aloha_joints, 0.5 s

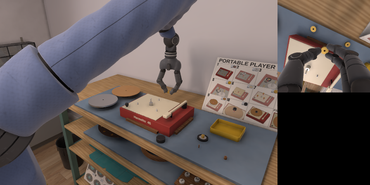R joints 124 21 -130 89 -65 32 -136, 862 -150 115, -1 1 -100, 34 -94 -1, 13, tips 0 -19 176, 15 18 178, -15 15 178. Torso joints 568. Base. Camera 29 -657 506, 69 61 -39, 65 -76 -3
[2.156, 0.375, -2.260, 1.546, -1.130, 0.555, -2.380, 0.08, 0.000, -0.019, 0.176, 0.015, 0.018, 0.178, -0.015, 0.015, 0.178, 0.568, 0.000, 0.000, 0.000]

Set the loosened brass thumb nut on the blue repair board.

[2.026, 0.369, -2.245, 1.423, -1.135, 0.494, -2.115, 0.00, 0.000, -0.012, 0.174, 0.015, 0.012, 0.176, -0.015, 0.012, 0.177, 0.568, 0.000, 0.000, -0.001]
